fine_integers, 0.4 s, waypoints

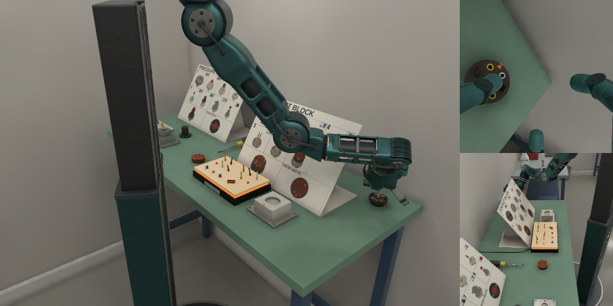R 632 -30 80, 66 35 -67, 70 -61 37, 84, tips 0 -51 153, 44 25 152, -44 25 152. Base. Camera 19 -901 650, 11 90 -43, 99 -13 -1
63238,-3045,8029,24987,13843,12744,8446,0,-5089,15260,4361,2518,15236,-4360,2517,15236,0,0,0

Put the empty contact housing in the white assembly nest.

62035,162,6808,24683,14915,12875,8456,0,-5048,15284,4381,2556,15238,-4381,2556,15238,0,0,2
